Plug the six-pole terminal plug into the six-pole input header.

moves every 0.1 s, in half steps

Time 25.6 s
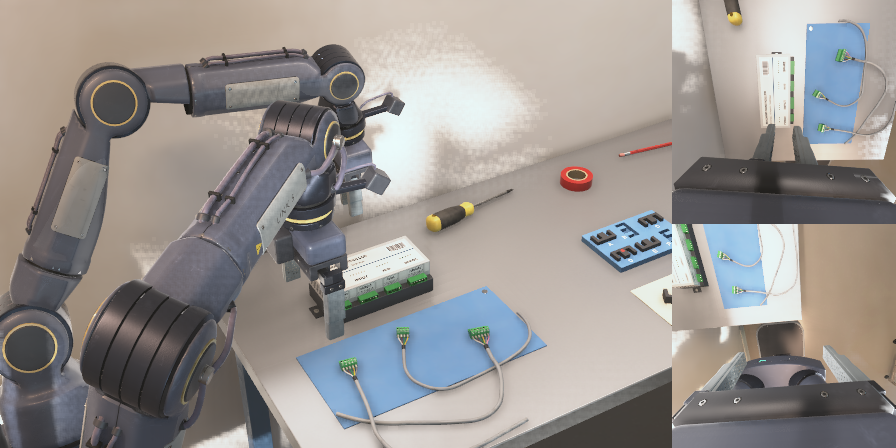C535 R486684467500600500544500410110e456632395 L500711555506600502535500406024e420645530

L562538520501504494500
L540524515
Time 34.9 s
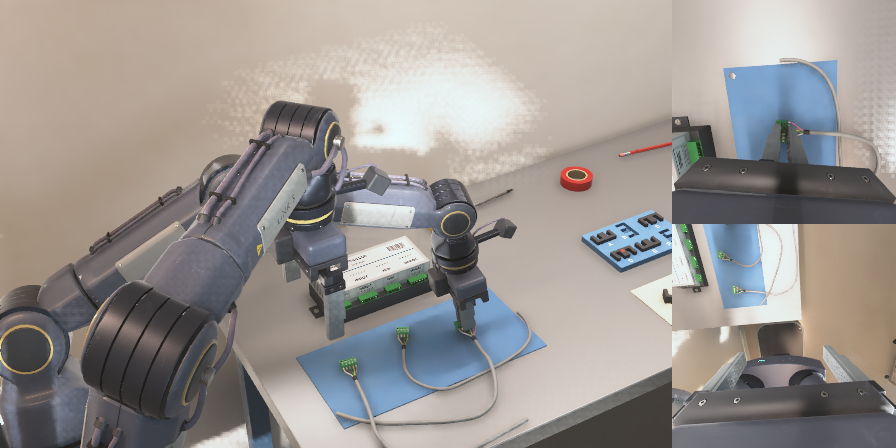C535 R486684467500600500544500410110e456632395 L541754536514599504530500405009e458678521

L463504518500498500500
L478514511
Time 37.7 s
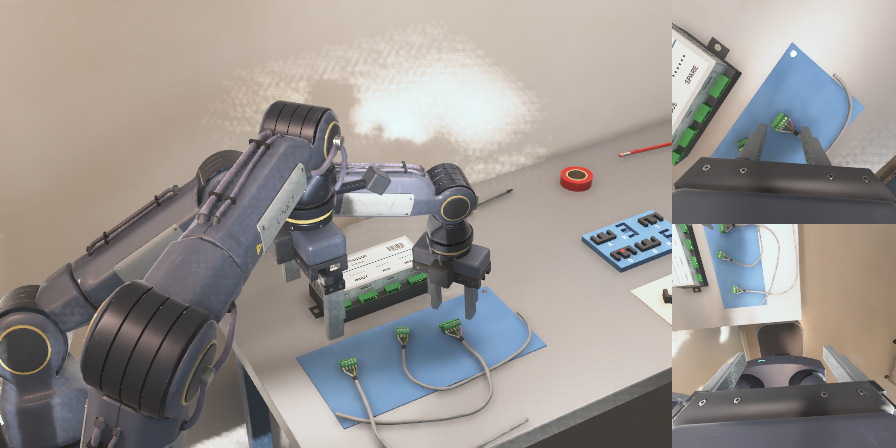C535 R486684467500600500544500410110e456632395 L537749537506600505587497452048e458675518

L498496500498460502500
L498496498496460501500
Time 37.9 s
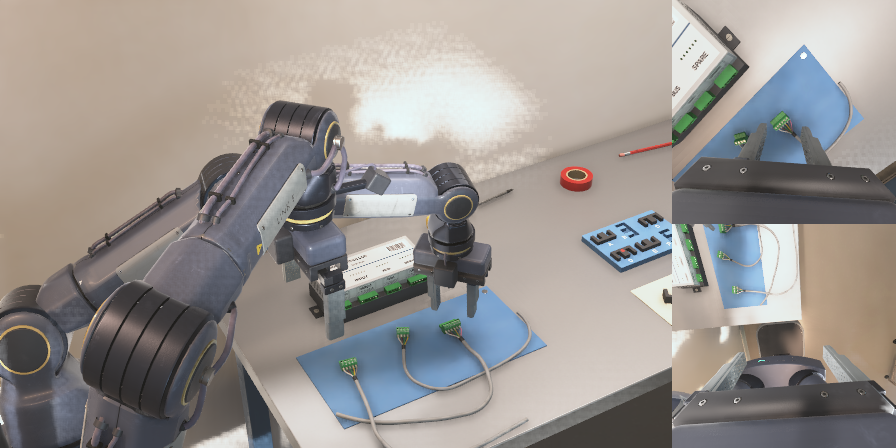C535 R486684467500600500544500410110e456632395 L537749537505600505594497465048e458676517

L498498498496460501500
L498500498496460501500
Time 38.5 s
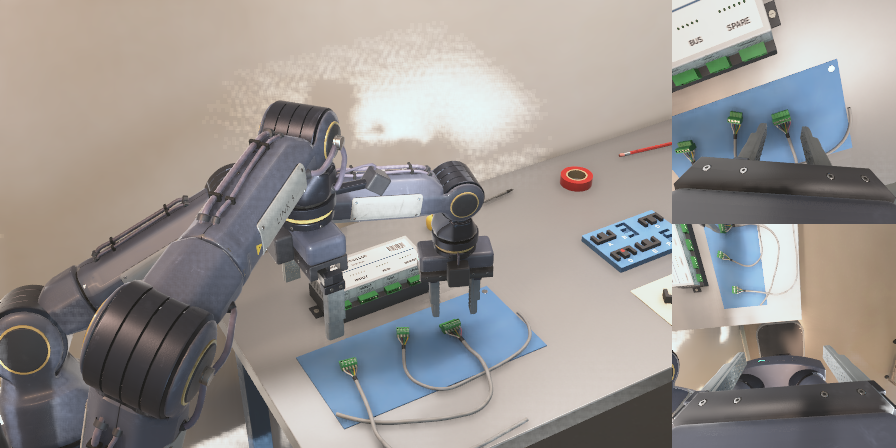C535 R486684467500600500544500410110e456632395 L537749536502600502600498509048e460679516

L498504498497462504500
L498502498498470502500
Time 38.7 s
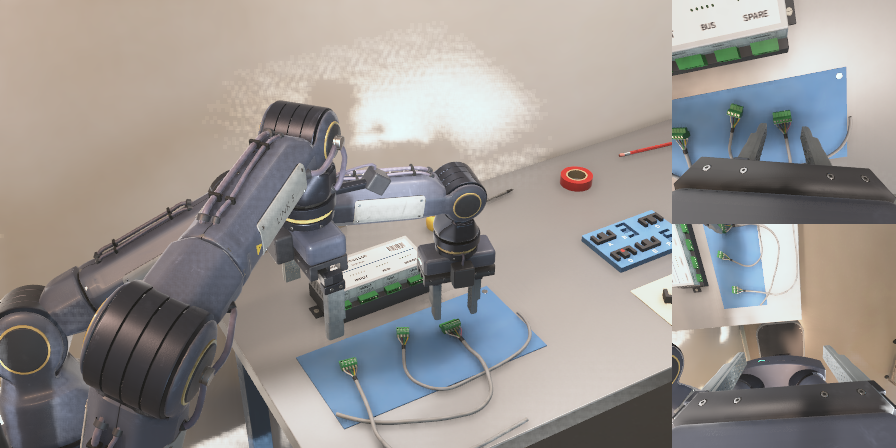C535 R486684467500600500544500410110e456632395 L537750536500600501598500522048e461681516

L496502499498478502500
L496500499498486500500
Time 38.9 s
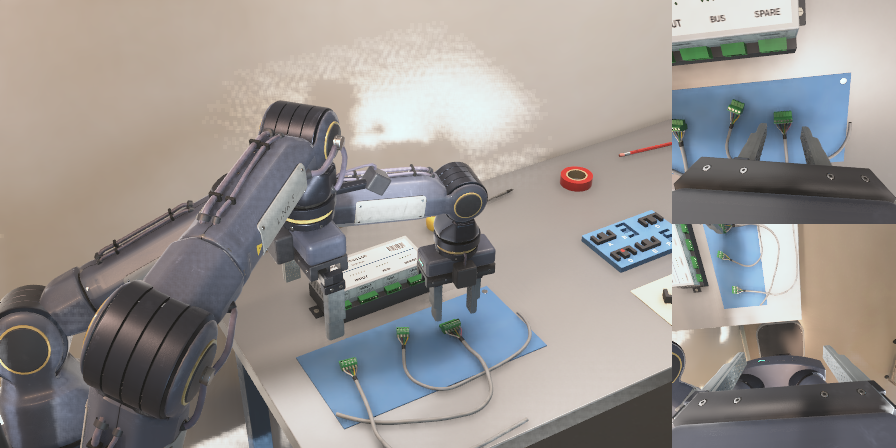C535 R486684467500600500544500410110e456632395 L537750536500600500596500529048e462682516

hold
hold
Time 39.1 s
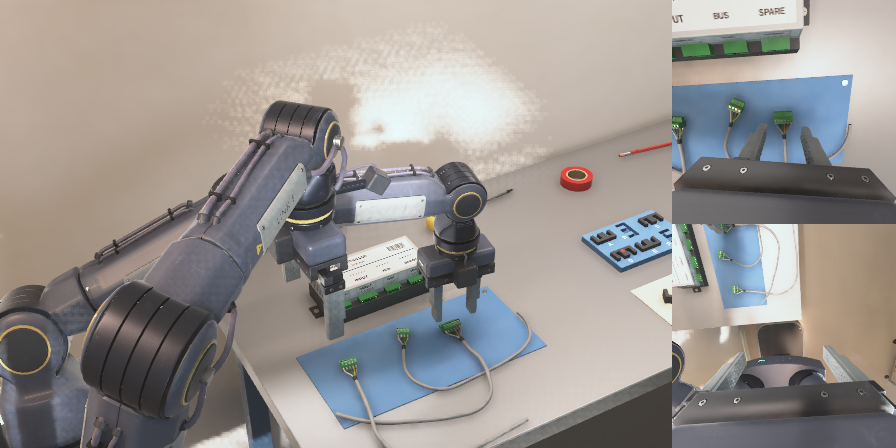C535 R486684467500600500544500410110e456632395 L537750536500600500595500530048e462682516

L496498497500490500500
L496500497500482500500
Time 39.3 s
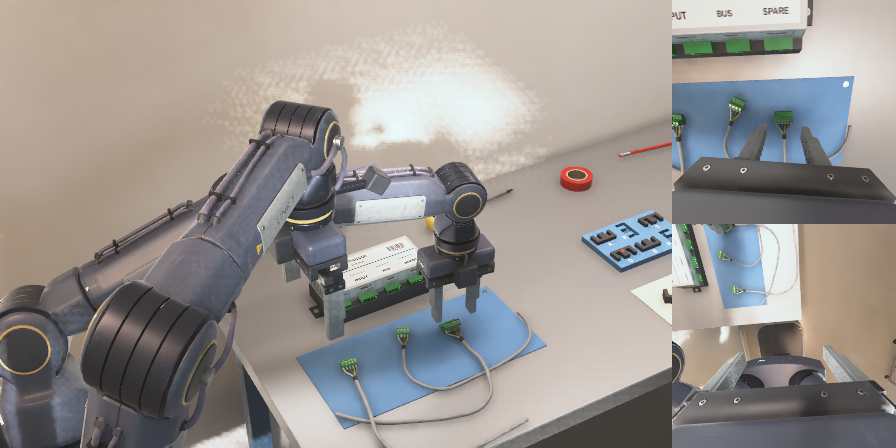C535 R486684467500600500544500410110e456632395 L537750536500600500594500535048e462682516

L496504497500476500500
L496512497500476500500
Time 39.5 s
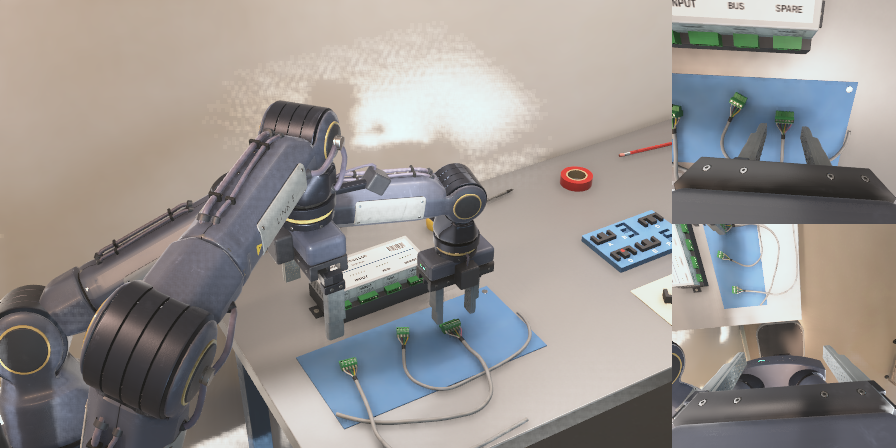C535 R486684467500600500544500410110e456632395 L537751536500600500590500543048e462682516

L496526497500484500500
L498538500
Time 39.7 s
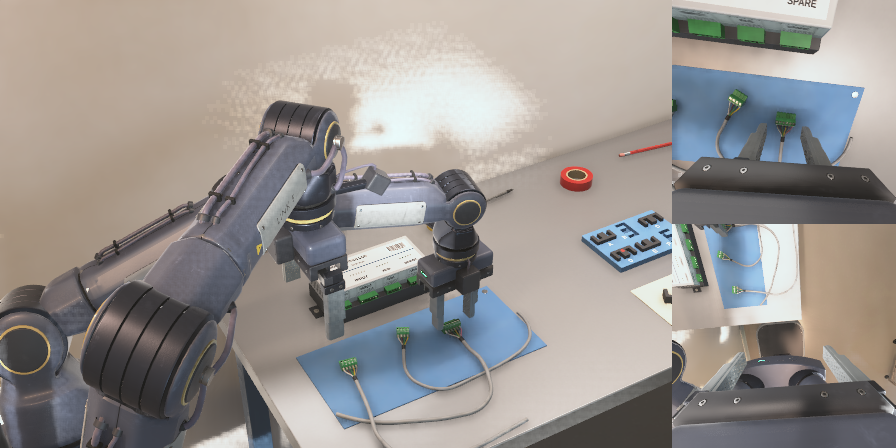C535 R486684467500600500544500410110e456632395 L537754536500600500588500547048e462682516

L498536500
L498524500
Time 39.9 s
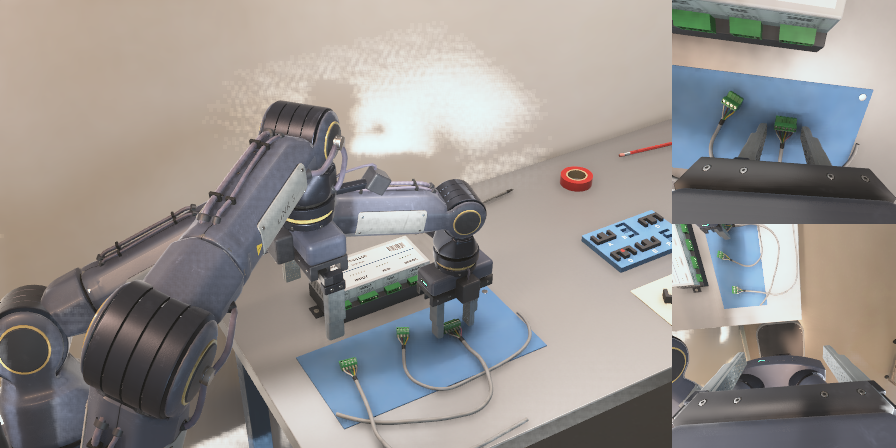C535 R486684467500600500544500410110e456632395 L537758536500600500588500547048e462684516

L498510500500500498500
hold
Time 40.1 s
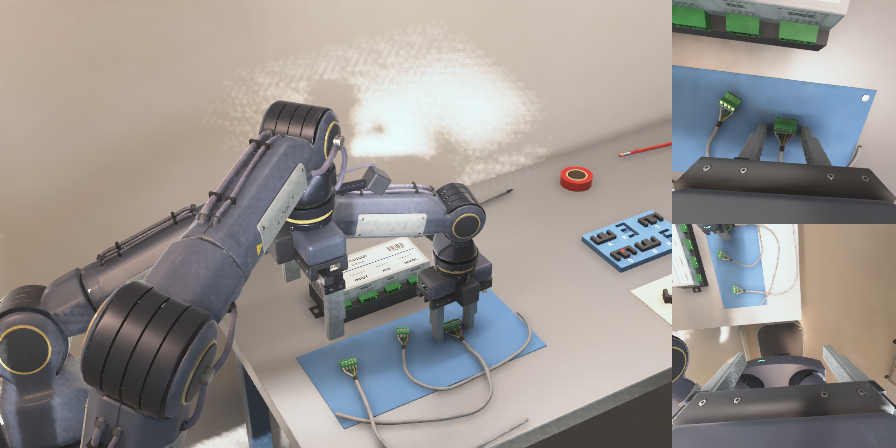C535 R486684467500600500544500410110e456632395 L537759536500600500588500547048e462684516

L498498500
L498498500500500500460
L498498500500500500460
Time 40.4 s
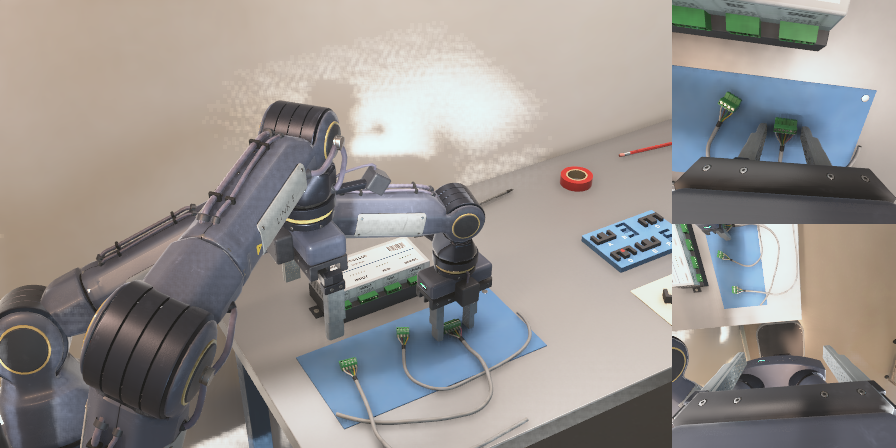C535 R486684467500600500544500410110e456632395 L537759536500600500588500547048e462684516

L498498500500500500460
hold
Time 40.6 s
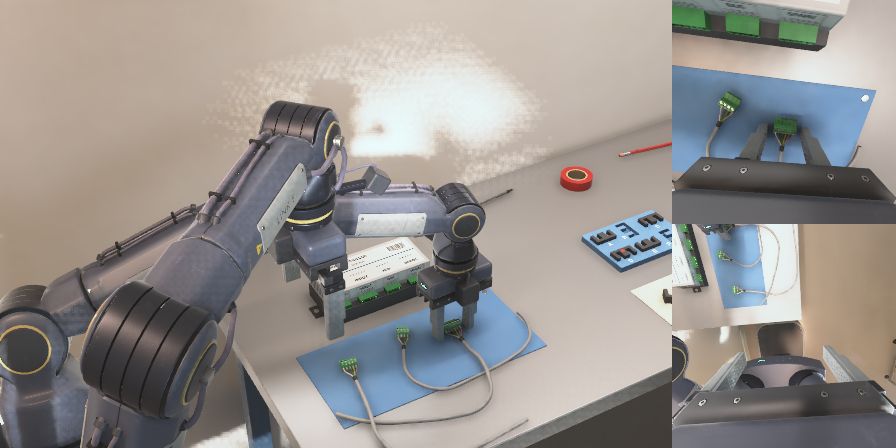C535 R486684467500600500544500410110e456632395 L537759536500600500588500547040e462684516

L496498499500500500460
hold
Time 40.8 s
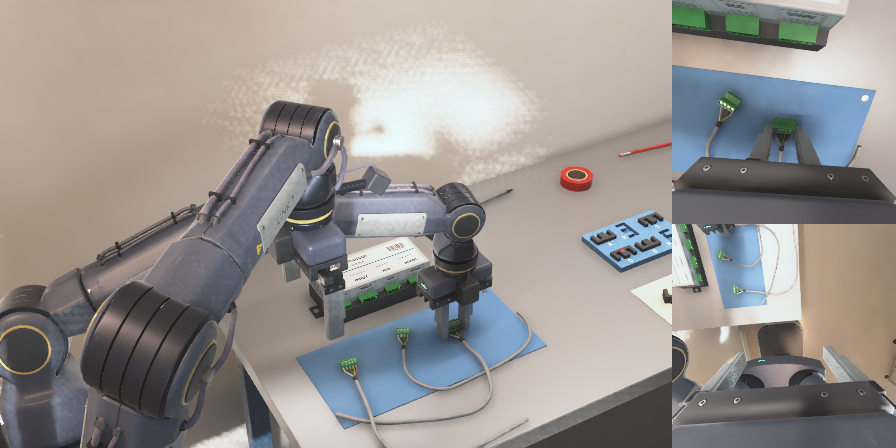C535 R486684467500600500544500410110e456632395 L537759536500600500588500547030e462684516

hold
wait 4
L494486499
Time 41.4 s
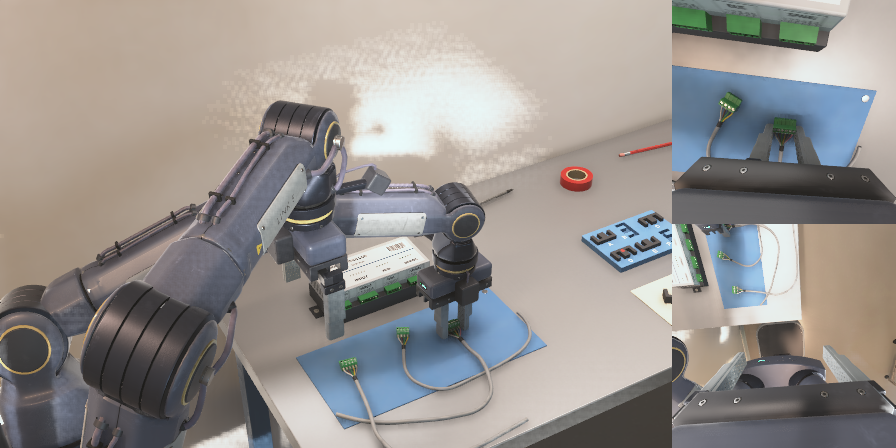C535 R486684467500600500544500410110e456632395 L537759536500600500588500547030e462684516

L488470498
L468460499
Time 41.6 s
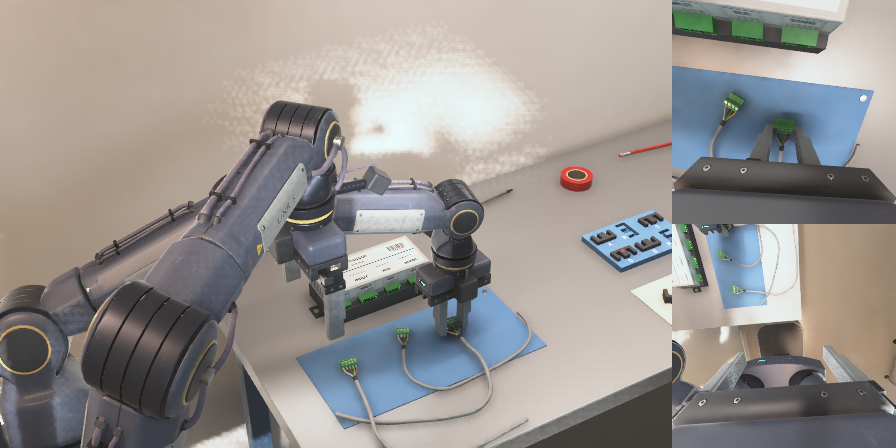C535 R486684467500600500544500410110e456632395 L536756536500600500588500547030e461681516

L443462501
L425472502498502500500
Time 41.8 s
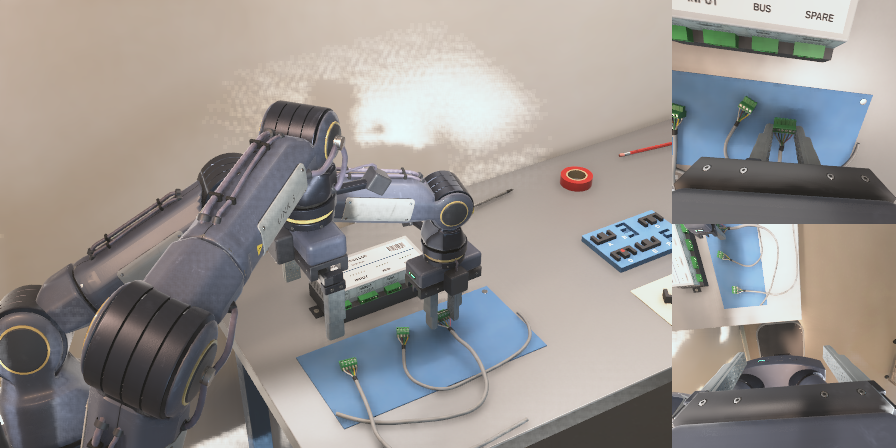C535 R486684467500600500544500410110e456632395 L531752536500600500588500547030e457673516

L418486505
L419498509
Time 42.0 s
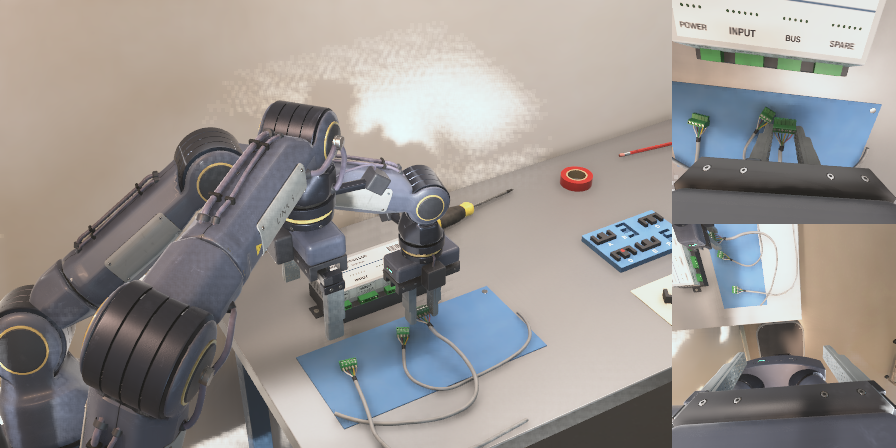C535 R486684467500600500544500410110e456632395 L522751536501600499589500546030e451664518

L425502514500502500500
L436504518e460466522
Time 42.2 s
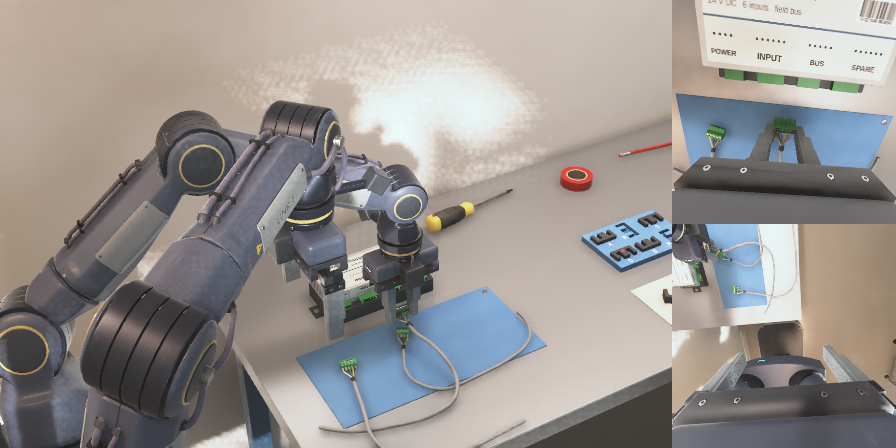C535 R486684467500600500544500410110e456632395 L514751538501600499589499546030e446658519

L452504521
L471504518
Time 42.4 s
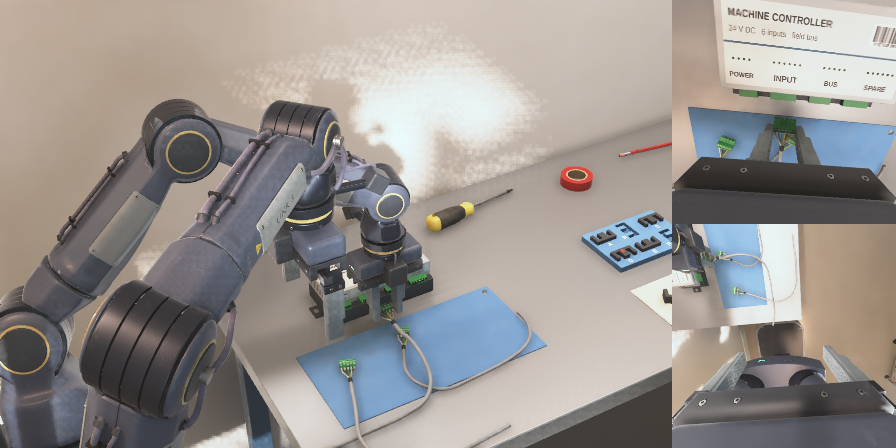C535 R486684467500600500544500410110e456632395 L509752540501600499589499545030e442656521

L482502513
L490498509
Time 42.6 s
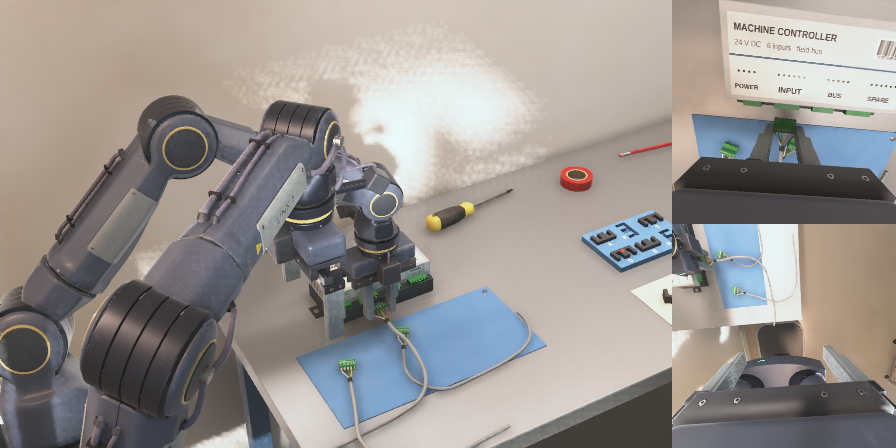C535 R486684467500600500544500410110e456632395 L507752542501600499589500545030e441655522

L495498505
hold
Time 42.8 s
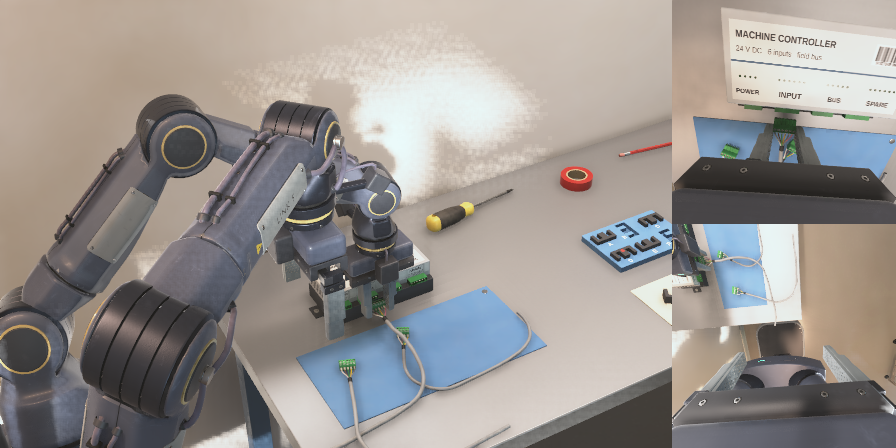C535 R486684467500600500544500410110e456632395 L507752542501600499589500546030e441655522

hold
hold
L495498503498500500500
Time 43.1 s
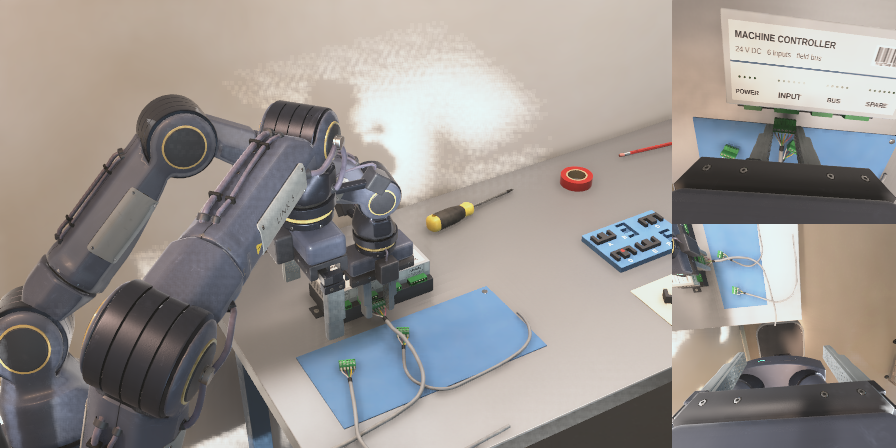C535 R486684467500600500544500410110e456632395 L507752542501600499589500546030e441655522

L492498509496500499500
L492498511
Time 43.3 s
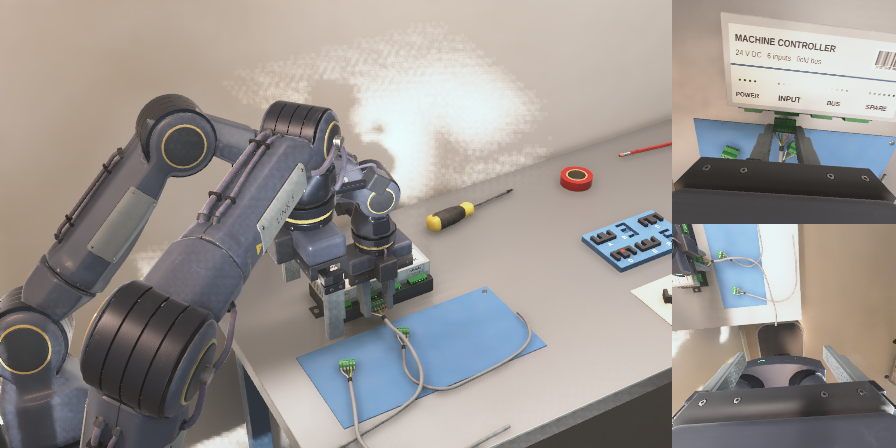C535 R486684467500600500544500410110e456632395 L506752543501600498589500546030e440656523

L494500509
L495500507
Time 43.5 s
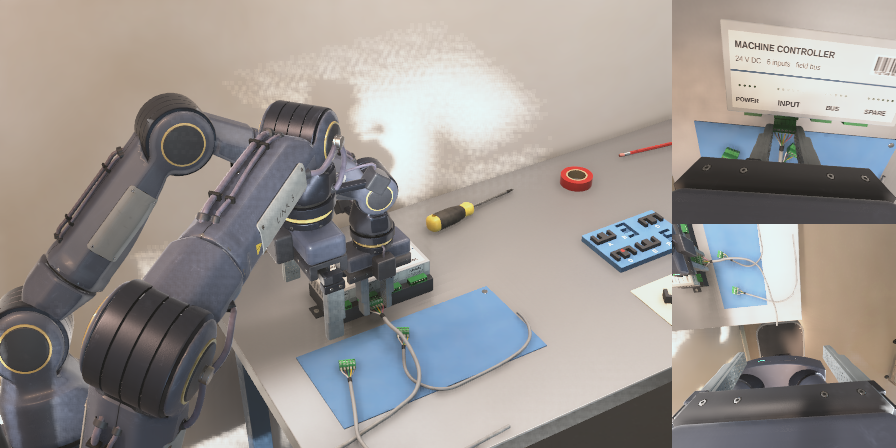C535 R486684467500600500544500410110e456632395 L506752544501600497589500546030e440656524

L495498507
L492500511502500500500
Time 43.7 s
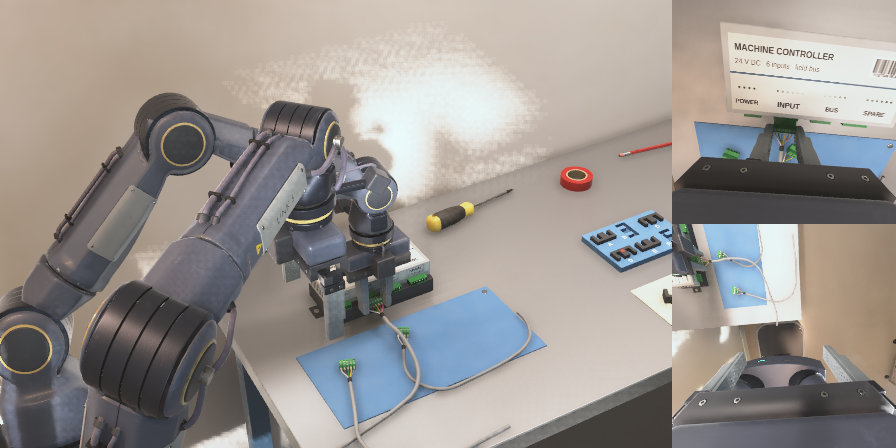C535 R486684467500600500544500410110e456632395 L506752545501600497589500545030e440656524

L491500515504500501500
L489500518
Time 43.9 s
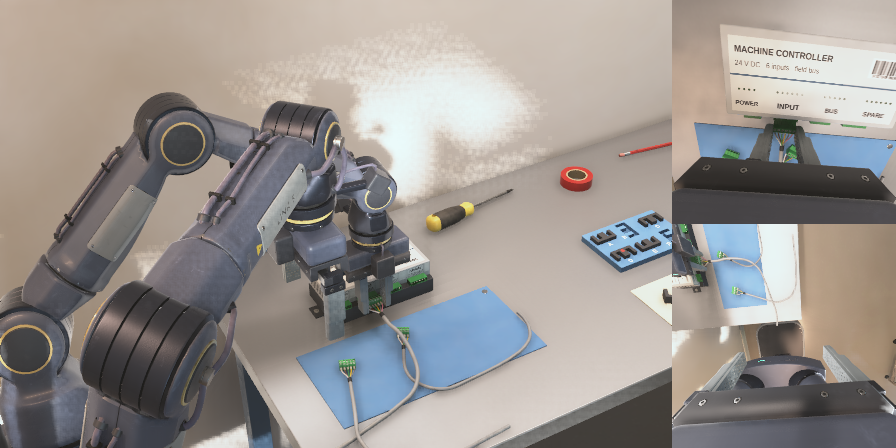C535 R486684467500600500544500410110e456632395 L506752545501600498589500545030e440655525

L486500522506500503500
L486500526
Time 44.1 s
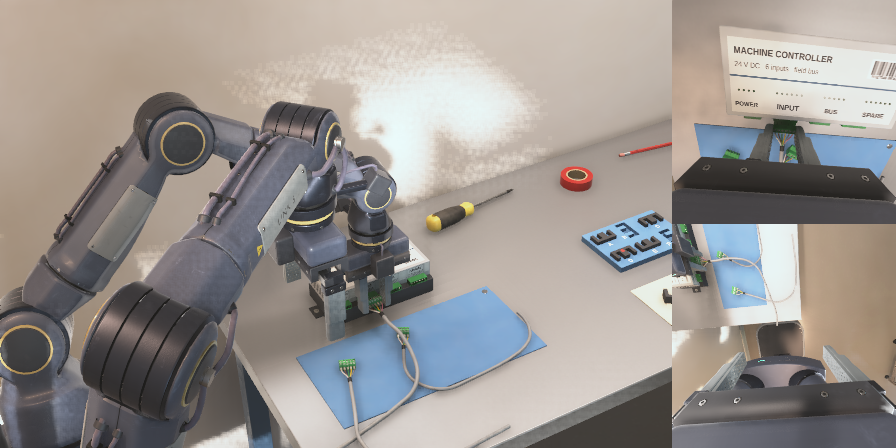C535 R486684466500600500544500410110e456632395 L506752545501600498589500545030e440655525

L483502532
L480502535506498503500
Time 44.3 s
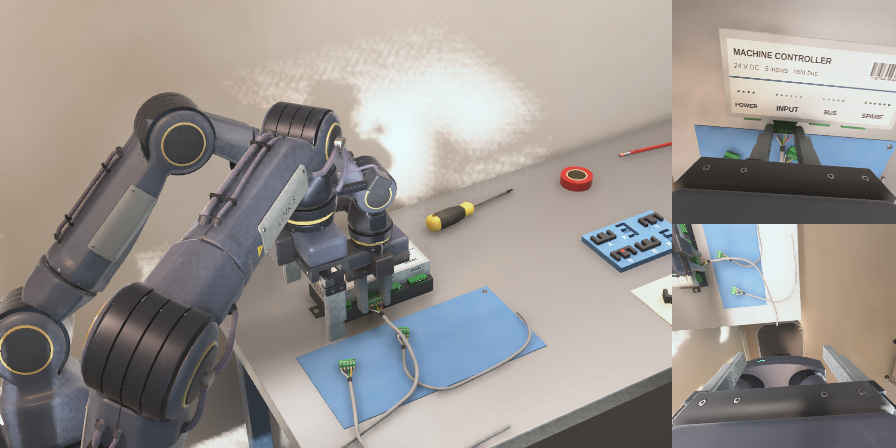C535 R486684466500600500544500410110e456632395 L505752546501600498590500545030e440656525

L479502539508498503500
L477502541
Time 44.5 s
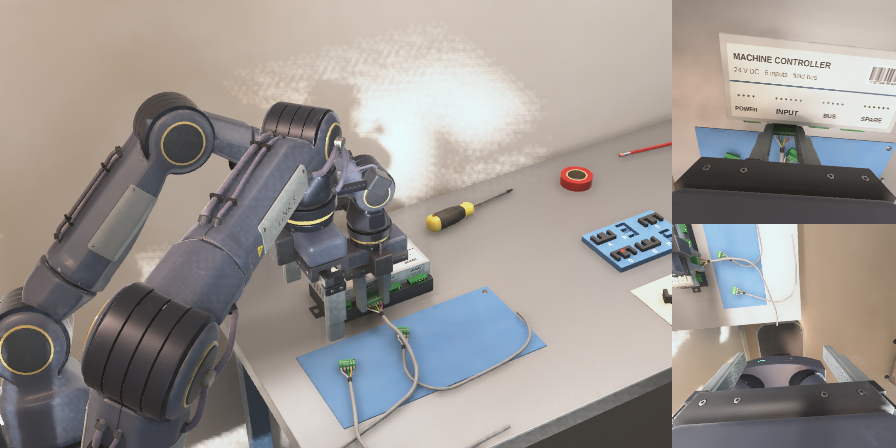C535 R486684466500600500544500410110e456632395 L505752547501600498590500545030e439656525

L477502541
L477502541509498506500
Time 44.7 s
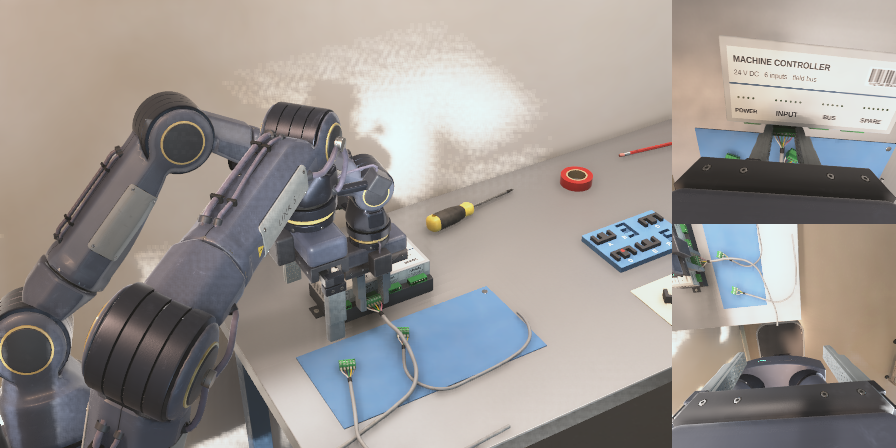C535 R486684466500600500544500410110e456632395 L505752547502600497590500544030e439656526

hold
hold
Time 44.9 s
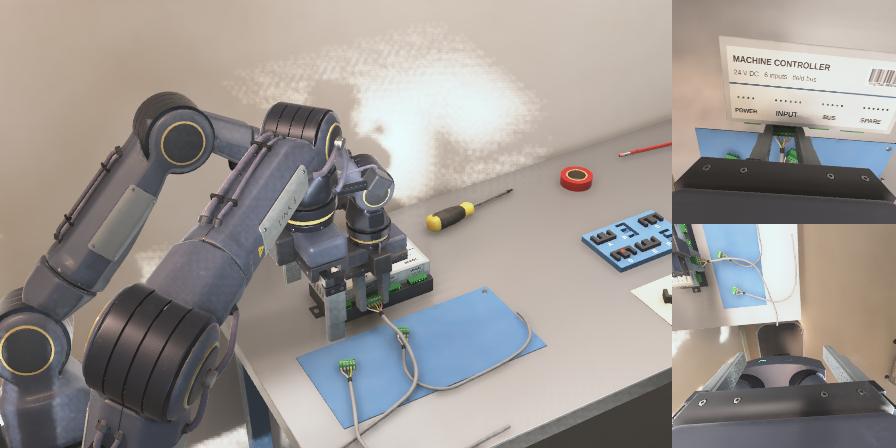C535 R486684466500600500544500410110e456632395 L505752547501600497590500544030e439656526

L484500526506500503500
L490500513504502501500
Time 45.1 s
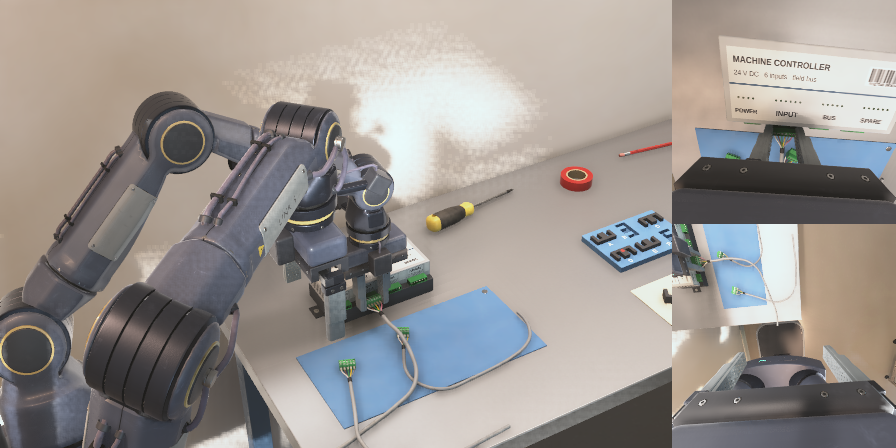C535 R486684467500600500544500410110e456632395 L505752547502600497590500544030e439656526

R496498501 L495500505502502500500
L496500501502502500510
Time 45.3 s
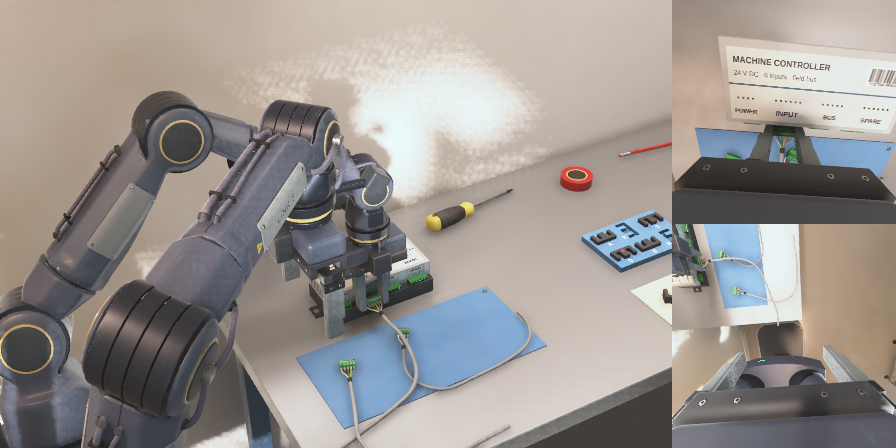C535 R486684467500600500544500410110e456632395 L505752547502600496590500544030e439656526

R498500498 L496500501502500500505
R498500498 L496500499
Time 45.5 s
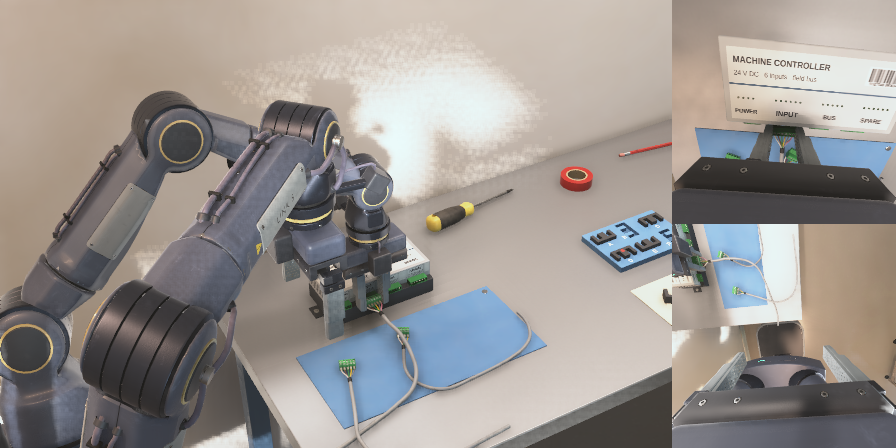C535 R486684467500600500544500410110e456632395 L505752547502600497590500544030e439655526

hold
R498498498
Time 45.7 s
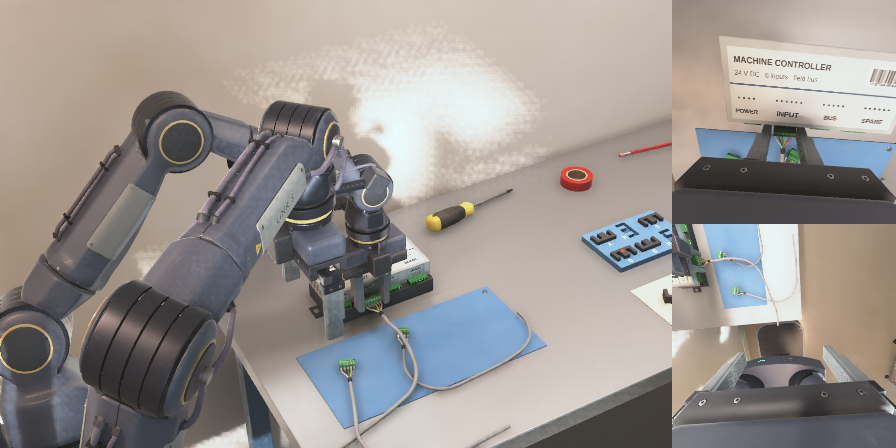C535 R486684467500600500544500410110e456632395 L505753547502600497590500544035e439655526

L500498500500502500500
L501498496
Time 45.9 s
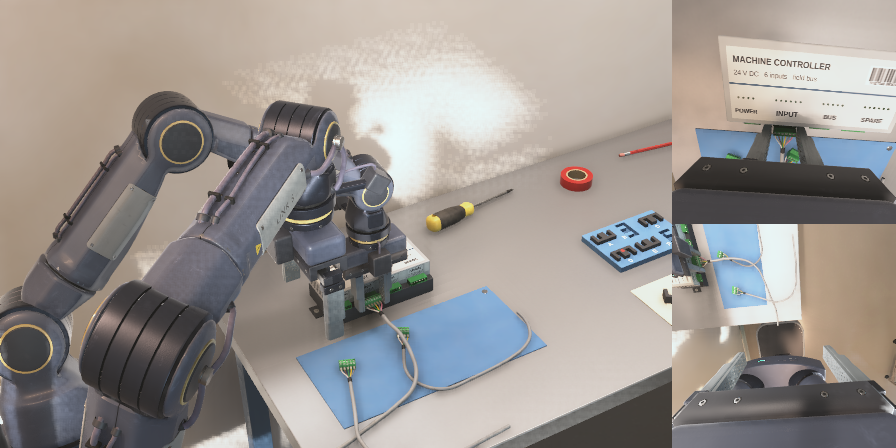C535 R486684467500600500544500410110e456632395 L505753547502600497590500543035e439656526

L504498487502500500500
L507498479506498503500
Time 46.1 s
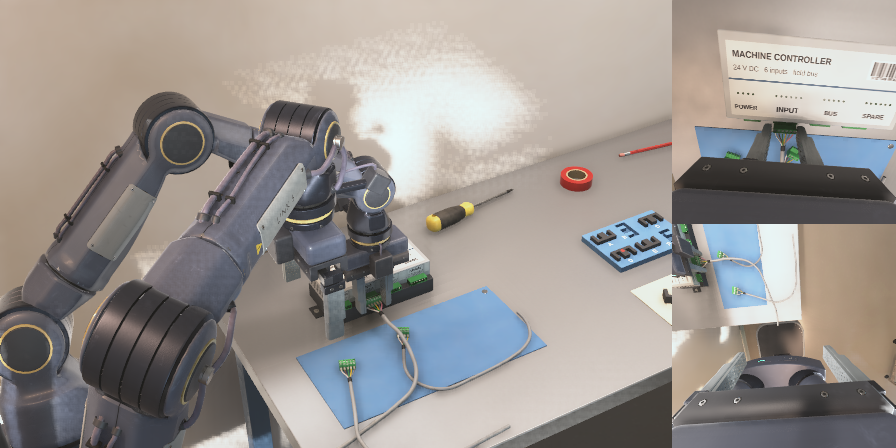C535 R486684467500600500544500410110e456632395 L506753545501600498590500544035e440656525

L507498483
L504500490
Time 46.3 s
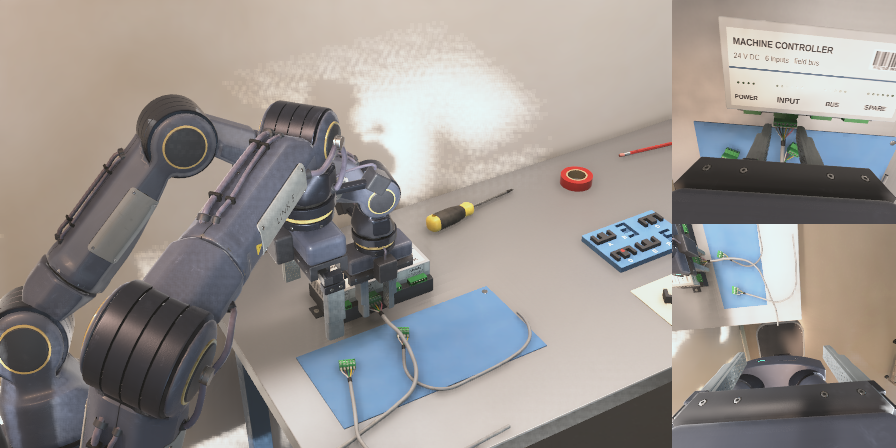C535 R486684467500600500544500410110e456632395 L506753544500600499590500544035e441656523

hold
hold
L498498498500502500488
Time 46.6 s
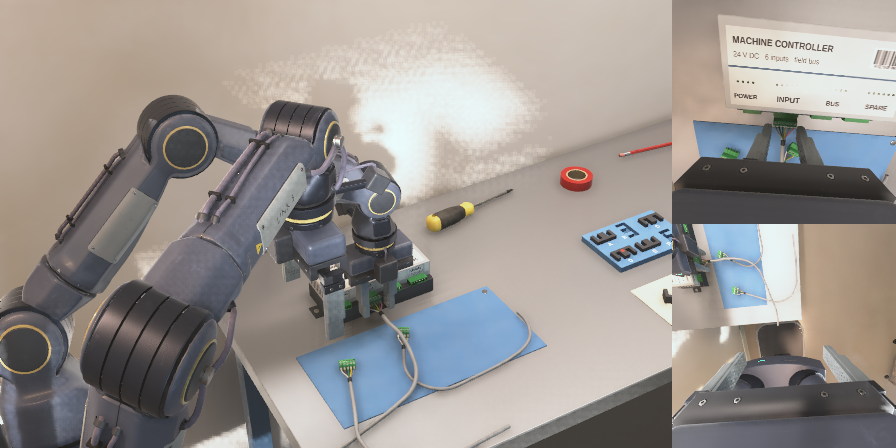C535 R486684467500600500544500410110e456632395 L507753543500600499590500544035e441656523

hold
hold
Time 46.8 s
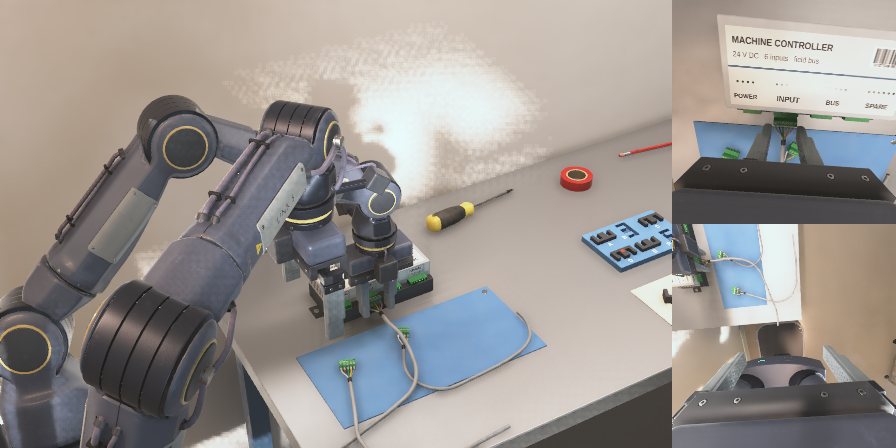C535 R486684467500600500544500410110e456632395 L507753543500600499590500543035e441656523

L498498500
hold
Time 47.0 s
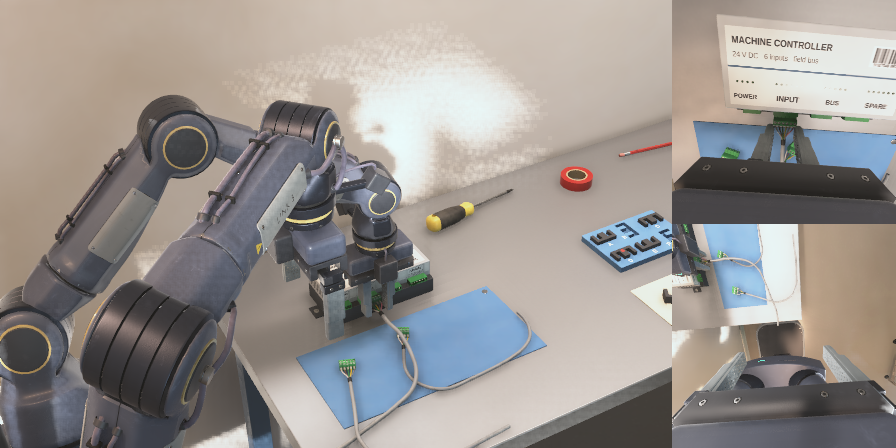C535 R486684467500600500544500410110e456632395 L507753543500600499590500543027e441656523

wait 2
L495498505502500500496
L492498511
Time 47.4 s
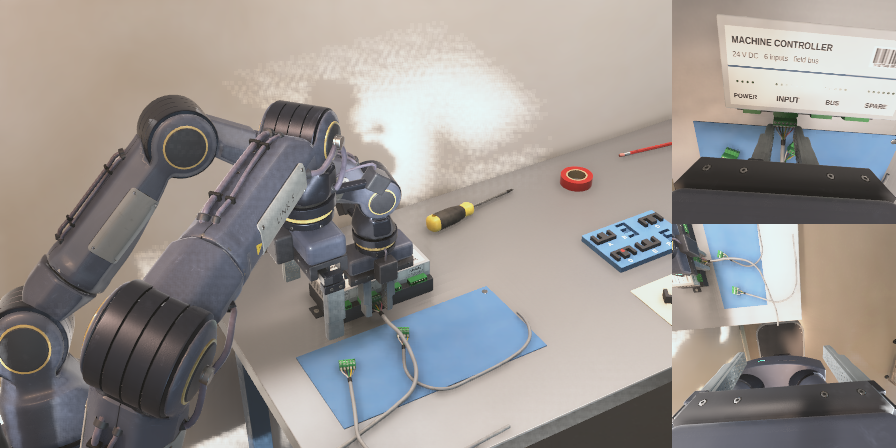C535 R486684467500600500544500410110e456632395 L507753543500600499590500543026e441656523

L489498518504500501500
L486500524506500503500
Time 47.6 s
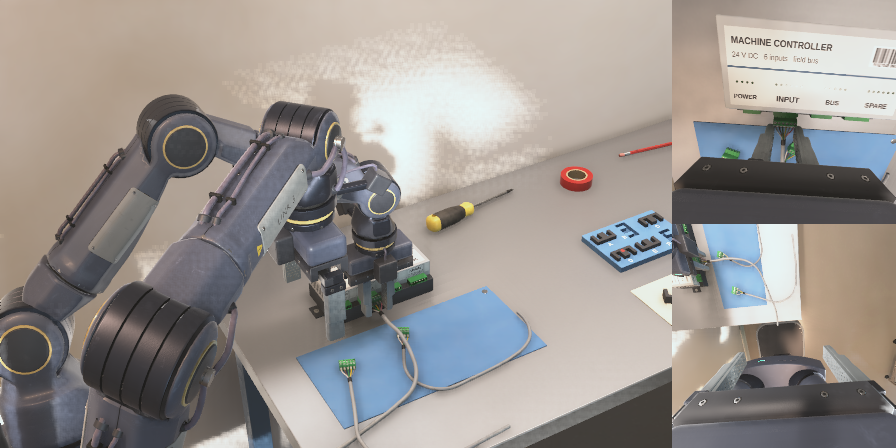C535 R486684466500600500544500410110e456632395 L507753543500600499590500543027e441656523

L483500532508498503500
R498500502 L480500537508498503504
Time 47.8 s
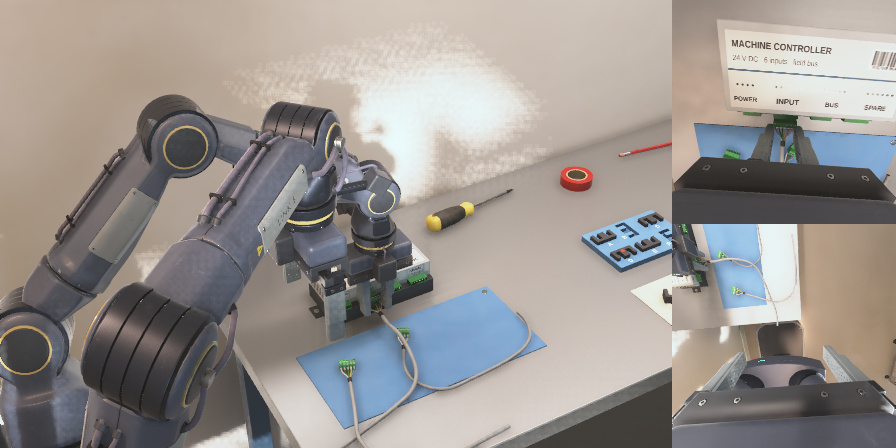C535 R486684466500600500544500410110e456632395 L506753544500600500590500543027e441656523

R497500504 L477500541510498504500
R495498503 L476500545
